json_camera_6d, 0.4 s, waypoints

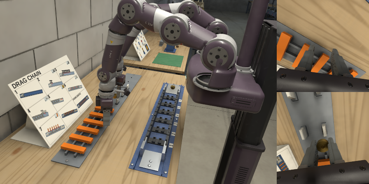R -130 17 1283, -9 89 44, 97 18 -17, 27. L -143 125 1036, -7 90 44, 13 44 -89, 42. Base. Camera 656, 7 -90 -44
{"right": {"position": [-0.130, 0.017, 1.283], "rotation": [0.235, -0.410, 0.881, 0.968, 0.182, -0.173], "gripper": 0.027}, "left": {"position": [-0.143, 0.125, 1.036], "rotation": [0.988, 0.004, 0.152, 0.134, 0.444, -0.886], "gripper": 0.042}, "base": [0.000, 0.000, 0.000]}

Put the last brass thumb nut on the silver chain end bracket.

{"right": {"position": [-0.010, -0.022, 1.377], "rotation": [0.213, -0.422, 0.881, 0.974, 0.162, -0.158], "gripper": 0.000}, "left": {"position": [-0.143, 0.124, 1.036], "rotation": [0.988, 0.005, 0.152, 0.134, 0.443, -0.886], "gripper": 0.042}, "base": [0.000, 0.000, 0.000]}
